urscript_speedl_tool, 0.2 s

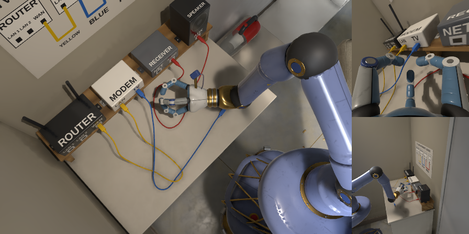R -57 889 322, -100 10 0, 9 87 48, 28, tips 0 -22 133, 19 11 132, -19 11 132. Camera 996, -1 96 28, 100 1 0

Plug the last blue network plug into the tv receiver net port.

speedl(in_tool([-0.002, -0.074, -0.074, -0.62, -0.29, 0.02]), a=5)
rq_move(205)
set_thumb([0.000, 0.000, 0.000])
set_index([0.000, 0.000, 0.000])
set_middle([0.000, 0.000, 0.000])
